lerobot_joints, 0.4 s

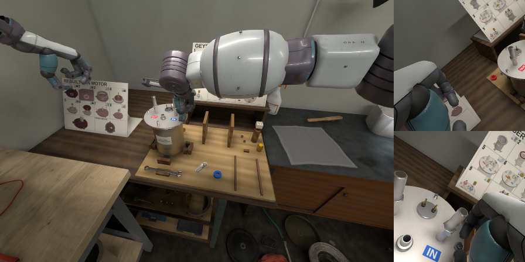R joints 131 13 -100 100 -118 82 -85, 734 160 224, 1 0 -100, 100 -7 1, 11, tips 24 36 133, 26 80 135, 9 54 93. L joints 101 87 -49 109 89 -75 11, 633 514 370, 0 1 -100, -98 20 0, 16, tips 24 -33 133, 26 -83 135, 8 -55 93. Torso joints 418. Base. Head 11 40. Camera 227 16 580, 76 14 -64, 19 -98 0
{"right_j1.pos": 130.9, "right_j2.pos": 13.0, "right_j3.pos": -100.4, "right_j4.pos": 99.8, "right_j5.pos": -117.5, "right_j6.pos": 81.9, "right_j7.pos": -85.1, "right_grip.pos": 9, "right_thumb_x.pos": 23.8, "right_thumb_y.pos": 36.3, "right_thumb_z.pos": 132.9, "right_index_x.pos": 26.1, "right_index_y.pos": 80.2, "right_index_z.pos": 134.8, "right_middle_x.pos": 8.9, "right_middle_y.pos": 54.4, "right_middle_z.pos": 92.9, "left_j1.pos": 100.5, "left_j2.pos": 86.8, "left_j3.pos": -49.0, "left_j4.pos": 109.4, "left_j5.pos": 89.3, "left_j6.pos": -75.5, "left_j7.pos": 11.3, "left_grip.pos": 13, "left_thumb_x.pos": 24.0, "left_thumb_y.pos": -33.0, "left_thumb_z.pos": 132.9, "left_index_x.pos": 25.5, "left_index_y.pos": -83.5, "left_index_z.pos": 135.1, "left_middle_x.pos": 8.4, "left_middle_y.pos": -54.5, "left_middle_z.pos": 93.1, "t1.pos": 417.6, "forward.pos": 0.0, "left.pos": 0.0, "turn_left.pos": 0.0, "pan.pos": 10.8, "tilt.pos": 39.7}

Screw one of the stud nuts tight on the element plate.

{"right_j1.pos": 130.1, "right_j2.pos": 16.7, "right_j3.pos": -99.7, "right_j4.pos": 101.2, "right_j5.pos": -117.6, "right_j6.pos": 71.7, "right_j7.pos": -100.4, "right_grip.pos": 9, "right_thumb_x.pos": 24.0, "right_thumb_y.pos": 35.3, "right_thumb_z.pos": 132.8, "right_index_x.pos": 25.6, "right_index_y.pos": 80.7, "right_index_z.pos": 134.8, "right_middle_x.pos": 9.0, "right_middle_y.pos": 54.4, "right_middle_z.pos": 92.2, "left_j1.pos": 100.5, "left_j2.pos": 86.8, "left_j3.pos": -49.0, "left_j4.pos": 109.4, "left_j5.pos": 89.2, "left_j6.pos": -75.5, "left_j7.pos": 11.3, "left_grip.pos": 13, "left_thumb_x.pos": 24.4, "left_thumb_y.pos": -33.7, "left_thumb_z.pos": 132.3, "left_index_x.pos": 25.7, "left_index_y.pos": -83.4, "left_index_z.pos": 134.9, "left_middle_x.pos": 8.3, "left_middle_y.pos": -54.5, "left_middle_z.pos": 93.3, "t1.pos": 417.6, "forward.pos": 0.0, "left.pos": 0.0, "turn_left.pos": 0.0, "pan.pos": 10.8, "tilt.pos": 39.7}
